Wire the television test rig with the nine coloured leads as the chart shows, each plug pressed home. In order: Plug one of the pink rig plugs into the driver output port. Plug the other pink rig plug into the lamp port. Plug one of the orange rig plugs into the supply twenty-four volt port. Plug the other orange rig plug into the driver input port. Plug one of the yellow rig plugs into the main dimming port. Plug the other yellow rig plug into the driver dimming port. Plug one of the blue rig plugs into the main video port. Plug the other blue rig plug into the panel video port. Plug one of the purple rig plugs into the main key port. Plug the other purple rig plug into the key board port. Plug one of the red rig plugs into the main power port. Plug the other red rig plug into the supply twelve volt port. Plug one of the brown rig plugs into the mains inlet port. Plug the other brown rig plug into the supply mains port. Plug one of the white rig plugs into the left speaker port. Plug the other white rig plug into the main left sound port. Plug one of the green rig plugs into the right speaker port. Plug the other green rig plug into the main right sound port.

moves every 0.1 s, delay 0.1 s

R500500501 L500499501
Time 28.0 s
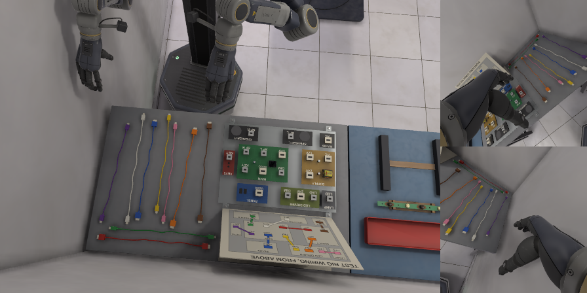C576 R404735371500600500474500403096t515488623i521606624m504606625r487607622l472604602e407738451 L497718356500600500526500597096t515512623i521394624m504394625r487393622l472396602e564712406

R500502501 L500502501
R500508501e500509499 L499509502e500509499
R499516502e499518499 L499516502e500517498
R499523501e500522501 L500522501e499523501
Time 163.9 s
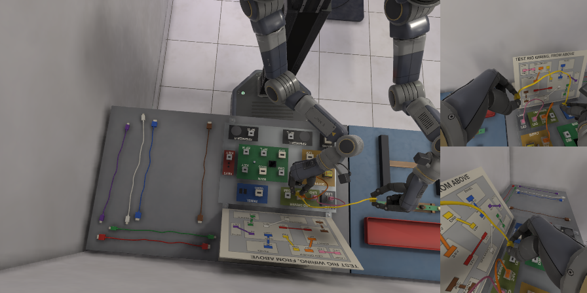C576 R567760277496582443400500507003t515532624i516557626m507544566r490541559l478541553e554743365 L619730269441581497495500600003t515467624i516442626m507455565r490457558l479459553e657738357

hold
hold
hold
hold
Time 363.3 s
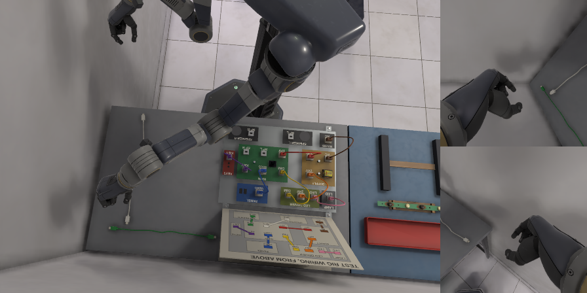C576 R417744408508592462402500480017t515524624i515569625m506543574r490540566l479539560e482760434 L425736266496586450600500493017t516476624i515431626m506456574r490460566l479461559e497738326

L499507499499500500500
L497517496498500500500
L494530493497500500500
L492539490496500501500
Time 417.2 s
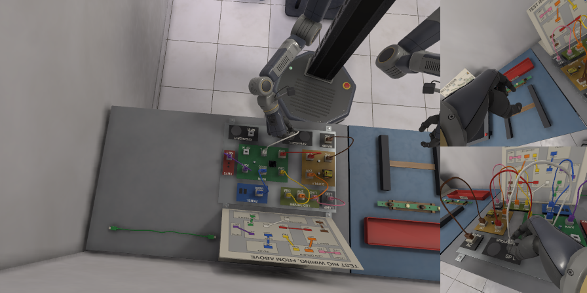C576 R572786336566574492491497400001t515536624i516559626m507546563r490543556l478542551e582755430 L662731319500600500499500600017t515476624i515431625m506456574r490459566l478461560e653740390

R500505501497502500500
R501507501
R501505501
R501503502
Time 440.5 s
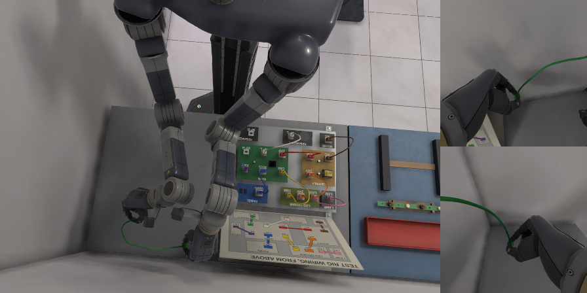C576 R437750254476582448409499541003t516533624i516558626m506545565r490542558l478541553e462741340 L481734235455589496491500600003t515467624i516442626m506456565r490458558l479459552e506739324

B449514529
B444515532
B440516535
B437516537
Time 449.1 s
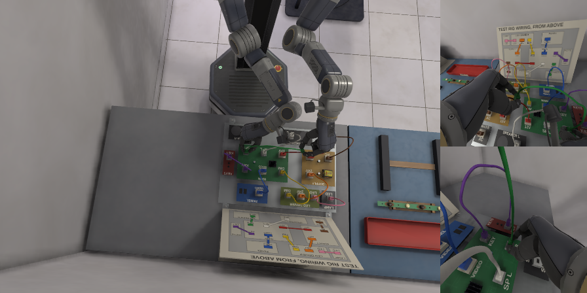C576 R528791320490589456401493509003t516534624i516560626m507545563r490543556l478542551e522741408 L572748310458589481458500591003t515467624i516442626m506455563r490457556l478458551e571743410

R500491501t500496500i500503500
R500480501t499490500i499509499m500501503r500500503l500498504
R500468501500499500500t499493500m500499504r500499504l500499503
R499459501500495500500i499505499m500499508r500498507l501498506
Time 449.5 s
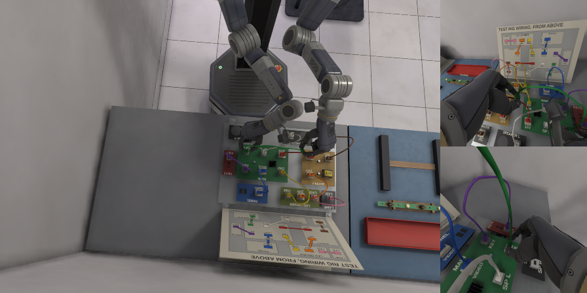C576 R528785320490589456401493509013t516527624i516566626m507545565r490543558l478541553e522742408 L572748310458589481458500591003t515467624i516442626m506455563r490457556l478458551e571743410

R499453501501492500500m500499508r500499504l501500503
R498450501502489500500r500501503l500500503
R498449500502486501500r500500502l500500502
R496452501502485501500m500500502
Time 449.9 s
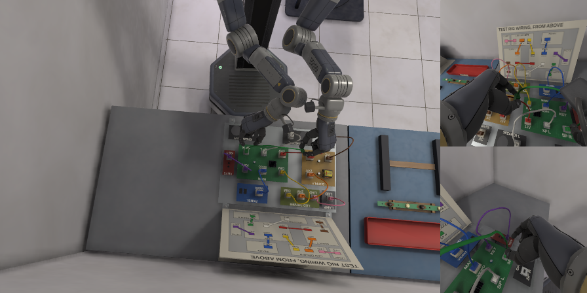C576 R528764320497590457400494495017t516525624i515569625m507544573r490542563l478540557e520743409 L572748310458589481458500591003t515467624i516442626m506455563r490457556l478458551e571743410

R494457503503484501500 L499499502
R485469507503484501500r500499501l500500501 L495499505499497500500
R477482511502484500500r500499501 L489500510498493500500
R470491514502483500500r500499501 L480501517497489501500
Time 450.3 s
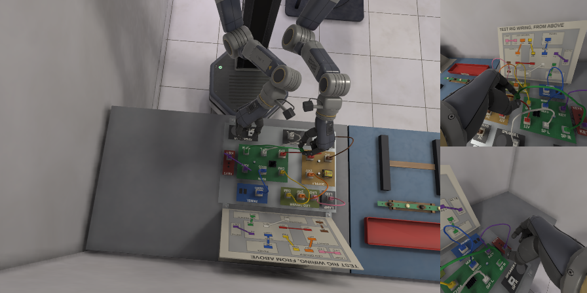C576 R524748322506592461405493470017t516525624i515569625m507543574r490540565l478540559e517744409 L571748311459589479455501589003t515467624i516442626m506455563r490457556l478458551e570743411

R467496515503482501500r500500501l501499501 L473501523496485502500
R466498516503483501500 L470500525495483501500t500490497i502510496
R467497516503483500500 L470501525496483501500
R468497515503482500500 L471502525496483502500t501488497i502513496
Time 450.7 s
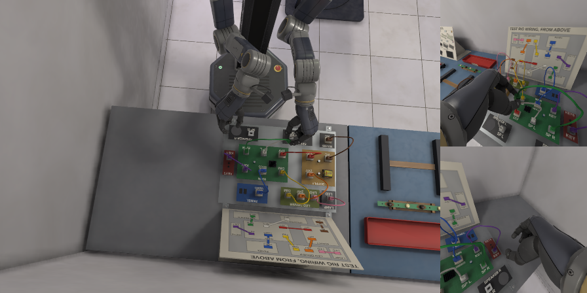C576 R510746329515593468416495446017t516525624i515569625m507543574r490540566l479539560e507751416 L559748320464586464436505576003t515467624i516443626m506455563r490457556l478458551e567748424

R468498514503482501500 L471502525495482502500t501486496i502515495
R468498515502483501500 L470501525495482502500t502484495i503517494
R468497515502483501500 L470501525496483502500t502482494i503519492
R468497515503483501500 L469501524496483502500t503481493i504521491
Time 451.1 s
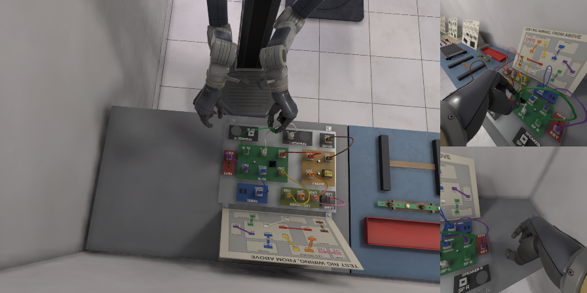C576 R495745335522595477434497425017t516525624i515569625m507543574r490540566l479539560e500754420 L546749330474582449417508556002t515466624i516443626m506455563r490457556l478458551e565750433

R471498514503484500500 L471503523496482502500
R478498511502488500500 L476511520496483501500
R486498507501492501500 L483522515495484501500
R494499504 L491535509496484502500t502487496i503514495e493496503
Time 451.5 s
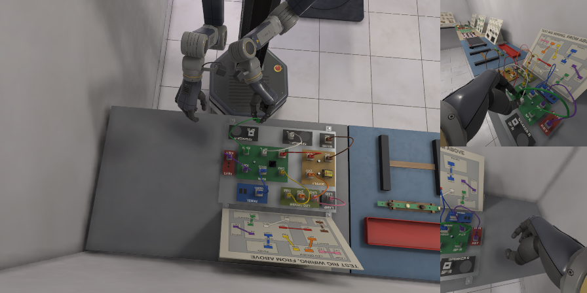C576 R484744340526595485451499413017t516525624i515569625m507543574r490540566l479539560e495755420 L534752339487578438406510532002t515466624i516443626m506455563r490457556l478458551e559748437

R500499502500499500500 L497545504497485502500t501492498i502509497e494496500
L499547502497487502500e496497496
L501545501497489502500e497496493
L501541501498494501500t501489497i501512496e498496493
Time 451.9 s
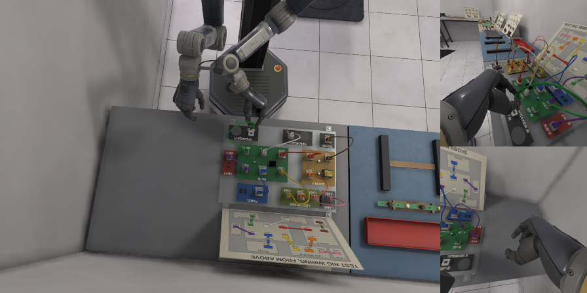C576 R483744341526596486453500412017t516525624i515569625m507543574r490540566l479539560e494755420 L533772340500574433401509510003t515467624i517443626m506455563r490457556l478458551e557746437

L501534501499497501500t502486496i502514495e500498494
L501524502t502484495i502515494e500499496
L501515501t502487496i502513495e500500497
L501507501t502489497i501511496
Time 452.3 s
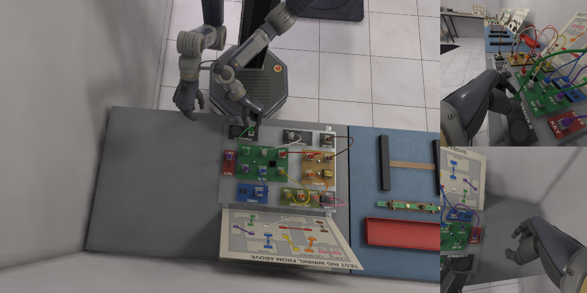C576 R483744341526596486453500412017t516525624i515569625m507543574r490540566l479539560e494754420 L533785340502573431400508505002t515467624i517443626m506455563r490457556l478458551e556745434

Lt502491498i501509497
hold
Lt501490497
hold
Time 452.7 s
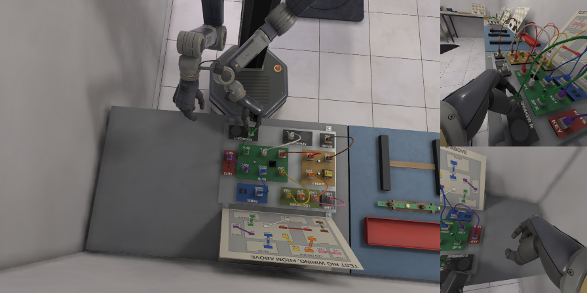C576 R483744341526596486453500412017t516525624i515569625m507543574r490540566l479539560e494754420 L533787340502573432400508506003t515467625i516443626m506455563r490457556l478458551e557746434

hold
hold
L501499500
hold
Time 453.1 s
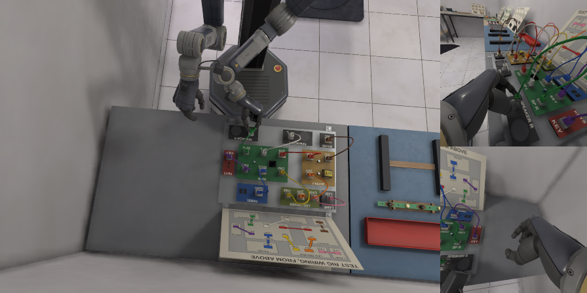C576 R483744341526596486453500412017t516525624i515569625m507543574r490540566l479539560e494754420 L533787340502573432400508506003t515467624i516443626m506455563r490457556l478458551e557746434

hold
L501499501
hold
L502500501
L504503501500500501500
L504505501500500502500
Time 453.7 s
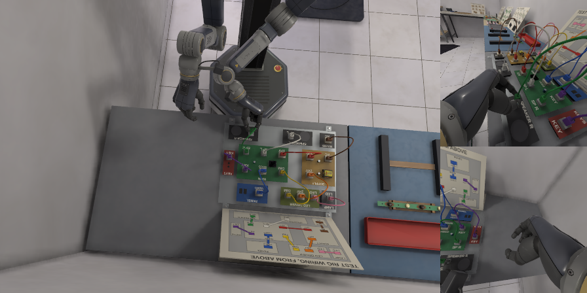C576 R483744341526596486453500412017t516525624i515569625m507543574r490540566l479539560e494754420 L533787340502573432400508506003t515467624i516443626m506455563r490457556l478458551e557746434

L503505501
L501503501
L498502501
L497501501
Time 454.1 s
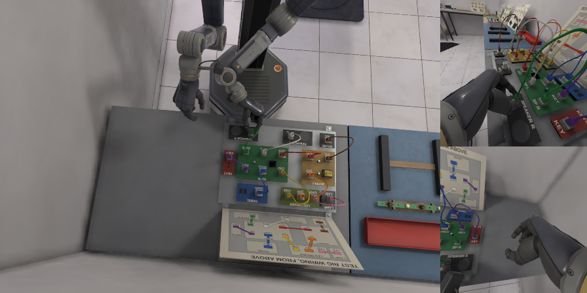C576 R483744341526596486453500412017t516525624i515569625m507543574r490540566l479539560e494754420 L534789340501573432400506506003t515467624i516443626m506455563r490457556l478458551e557746434

L498501501
L501501501
L504501501t501490497i501511496
L504501501t501488496i502513495
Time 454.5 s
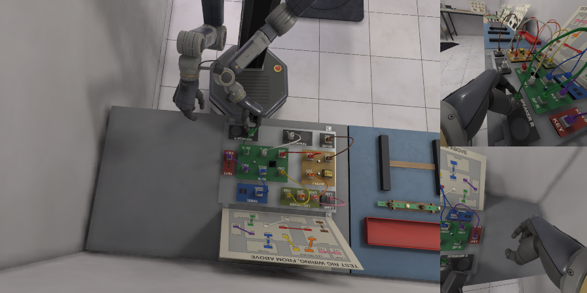C576 R483744341526595486453500412017t516525624i515569625m507543574r490540566l479539560e494754420 L533789340501573431400506506003t515467624i516443626m506455563r490457556l478458551e557746434

Lt501486495i502515494
L501501501t501483495i503516494
Lt501481494i503517493
Lt501479493i503519492
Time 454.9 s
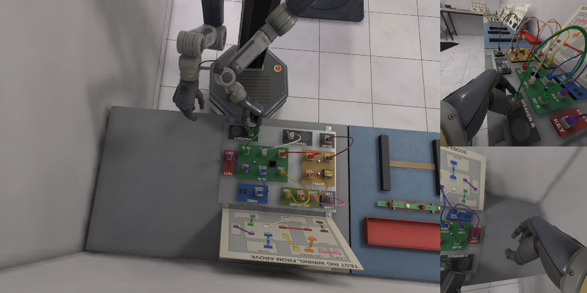C576 R483744341526595486453500412017t516525624i515569625m507543574r490540566l479539560e494754420 L533789340501573432400506506002t516467624i516444625m506455563r490457556l478458551e557746434

Lt501480493
Li504520492
L501501500502500499500t502474489i505526488
L501501500507500498500t503470487i506529485
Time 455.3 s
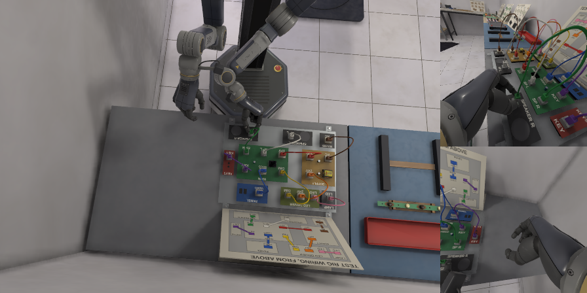C576 R483744341526596486453500412017t516525624i515569625m507543574r490540566l479539560e494754420 L533789340501573432400506506002t516467624i516443626m506455563r490457556l478458551e557746434

L501501499511500497500
L501501499512500497500t502471487
L501502499512501497500i506530484
L501503500513501497500
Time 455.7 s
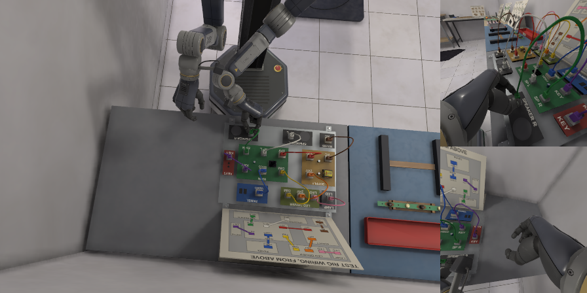C576 R483744341526595486453500412017t516525624i515569625m507543574r490540566l479539560e494754420 L533789340503582443401509507001t516466624i516443626m506455563r490457556l478458551e554743431

L501504500511500498500
L501504501506500499500
hold
hold
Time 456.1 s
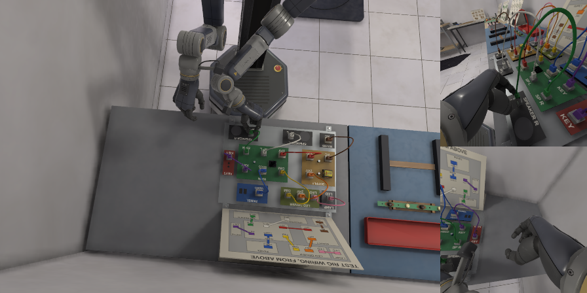C576 R483744341526595486453500412017t516525624i515569625m507543574r490540566l479539560e494754420 L533789339505588453401511509001t516465624i516443626m506455563r490457556l478458551e552739427

L501505502
L501506502
L501507503
L501509503502501500500
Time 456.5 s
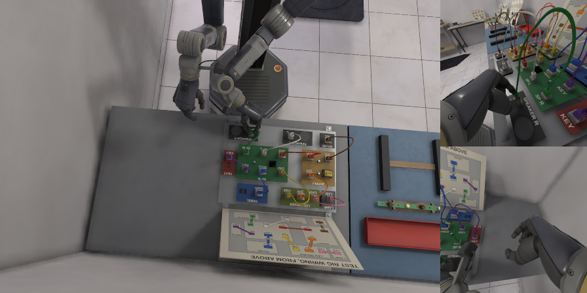C576 R483744341526595486453500412017t516525624i515569625m507543574r490540566l479539560e494754420 L533790339505588453401511509001t516465624i516443626m506455563r490457556l478458551e552739426

L501510502
L502510502
L502510503
L501510502
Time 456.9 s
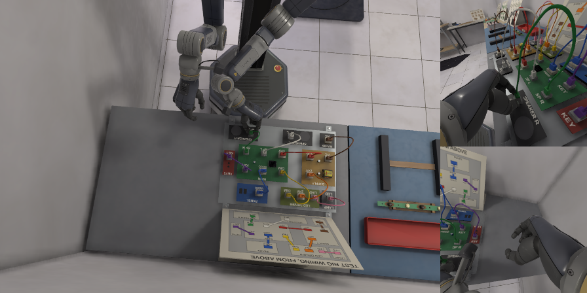C576 R483744341526595486453500412017t516525624i515569625m507543574r490540566l479539560e494754420 L533791340505588453401511510001t517465624i516443626m506455563r490457556l478458551e552739426

L501508502501500500500t500472488
hold
hold
L501503501t499483494i503520492
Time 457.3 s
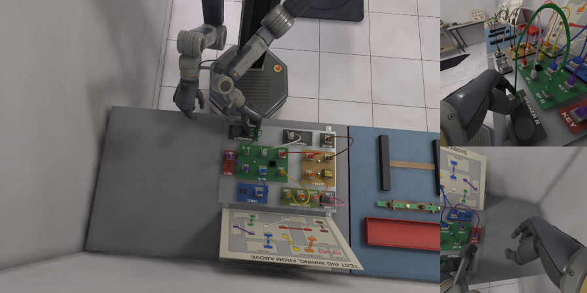C576 R483744341526595486453500412017t516525624i515569625m507543574r490540566l479539560e494754420 L533791340505588453401511509001t517465624i516443626m506455563r490457556l478458551e552739426

L501500501t500497499i501504499
L501500501t500501500i500499500
L501499502t500502500i500498500
L501496502t500503500i500497500
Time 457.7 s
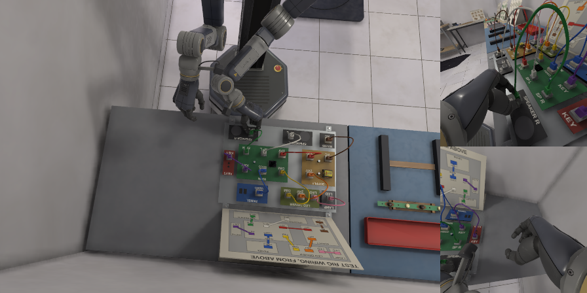C576 R483744341526596486453500412017t516525624i515569625m507543574r490540566l479539560e494754420 L533791340505589454401511510004t517467624i516441626m506455563r490457556l478458551e552739426

L501491501t500506500i500493499m500500502r500501501l500501501
L501481501t499514500i499485499m500499504r500501502
L501471501500501500500t499517500i499482499m500500505r500502506l500501504
L501461501501504499500t499512500i499487500m500501507r500501504l501501503e496499507
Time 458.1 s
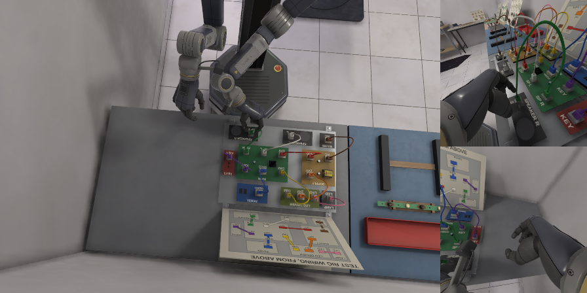C576 R483744341526596486453500412017t516525624i515569625m507543574r490540566l479539560e494754420 L533785340505589454401511510019t516477624i515429625m506455566r490458557l478459552e552740427

L502455500503507498500m500502507r500501507l501501506e495498507
L502451500504510498500i500499500m500501505
L502451500505512498500l500501504
L502451502506513497500m500500501r500500502l500500502
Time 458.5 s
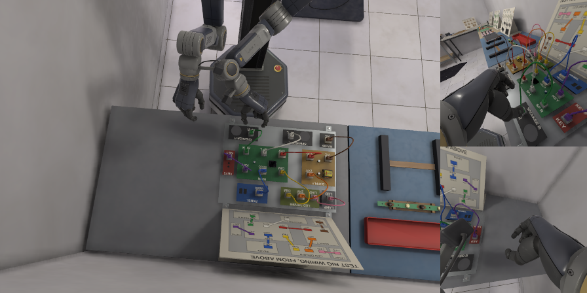C576 R483744341526595486453500412017t516525624i515569625m507543574r490540566l479539560e494754420 L533765340501591458403512523032t515485624i515421625m506457573r490459565l479460558e550739430

L504453505505513497500
L508457512505512497500
L513461519505512497500
L516465524504511497500
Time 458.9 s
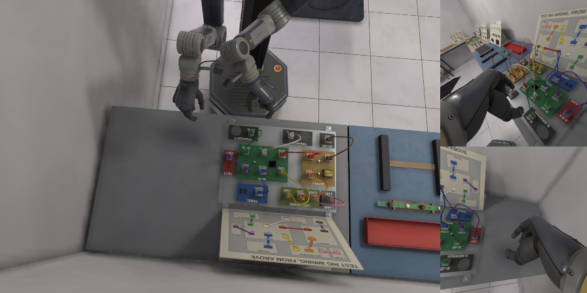C576 R483744341526595486453500412017t516525624i515569625m507543574r490540566l479539560e494754420 L535745343498594466410513542032t515485624i515421625m506457574r490459566l478461559e549738431

L517469526504510498500e499502510
L513476521503508498500e494497511
L509485513502505498500e492495510
L505493506
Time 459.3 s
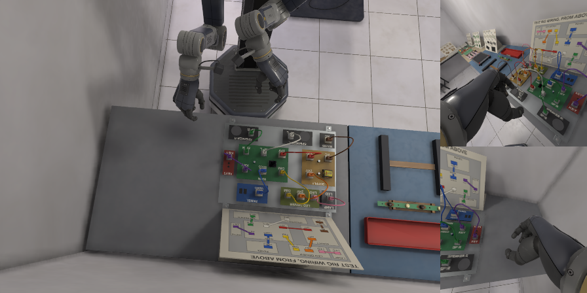C576 R483744341526595486453500412017t516525624i515569625m507543574r490540566l479539560e494754420 L541733353496596472418513555032t515485624i515421625m506457574r490459566l478461559e548739435

hold
hold
hold
hold
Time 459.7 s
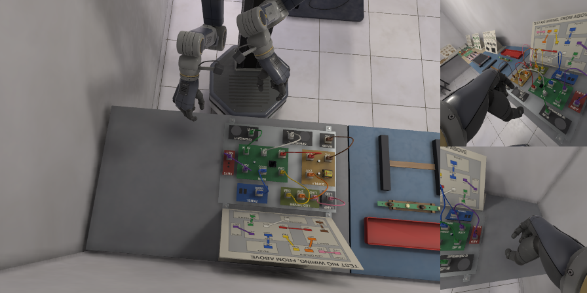C576 R483744341526596486453500412017t516525624i515569625m507543574r490540566l479539560e494754420 L542732354497596472418513556032t515485624i515421625m506457574r490459566l478461559e547739437

L501499502
hold
hold
hold
hold
